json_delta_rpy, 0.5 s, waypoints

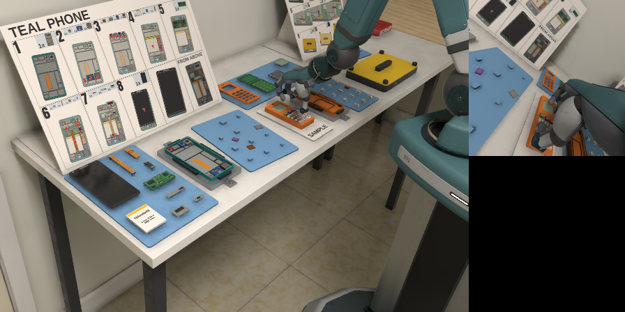R 143 -436 862, 1 -6 -100, 16 -99 6, 27, tips 17 18 108, 16 76 109, 6 44 74. Base. Camera 855 487 1507, -42 -70 -58, -88 47 7

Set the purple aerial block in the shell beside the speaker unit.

{"arm": {"position": {"x": 129.8, "y": 5.5, "z": -8.2}, "rotation": {"roll": 2.9, "pitch": 0.4, "yaw": 15.4}, "grip": 0.17, "thumb": {"thumb_x": 0.8, "thumb_y": 8.0, "thumb_z": -1.6}, "index": {"index_x": 1.6, "index_y": -10.3, "index_z": -1.2}, "middle": {"middle_x": -0.1, "middle_y": -0.3, "middle_z": -0.4}}, "base": {"forward": -0.1, "left": 0.0, "turn_left": 0.0}}
